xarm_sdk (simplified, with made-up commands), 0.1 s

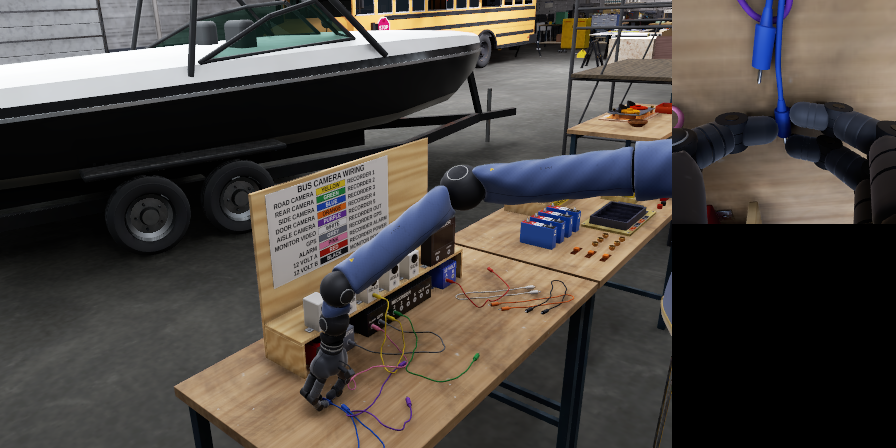R 965 -109 5, 16 -2 -99, 55 83 7, 7, tips 0 -16 158, 15 14 160, -15 12 159. Base. Camera 553 1134 1012, 26 -90 -35, -97 -26 -5
arm.set_servo_cartesian([965.2, -108.7, 4.8, 176.0, 8.2, 145.8])
arm.set_gripper_position(39)
arm.move_thumb(0.0, -16.5, 158.0)
arm.move_index(15.2, 13.9, 159.8)
arm.move_middle(-15.2, 12.2, 159.1)
base.move(0.0, 0.0, 0.0)

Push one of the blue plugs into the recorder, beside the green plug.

arm.set_servo_cartesian([965.3, -108.7, 4.5, 176.0, 8.2, 145.8])
arm.set_gripper_position(89)
arm.move_thumb(0.0, -21.5, 158.0)
arm.move_index(15.2, 18.9, 159.8)
arm.move_middle(-15.2, 17.2, 159.1)
base.move(0.1, 0.0, 0.0)
